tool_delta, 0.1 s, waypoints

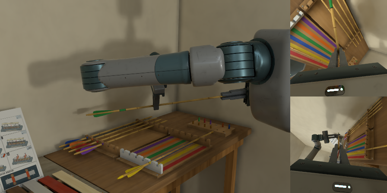R 383 332 1418, -98 10 -15, 6 96 26, 9. L 52 372 1371, 1 87 50, -18 -49 85, 7. Base. Camera 581, 0 23 97, 100 0 0

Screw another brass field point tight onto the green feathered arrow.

R499500501499500600492 L500501500476499500493 B500500500
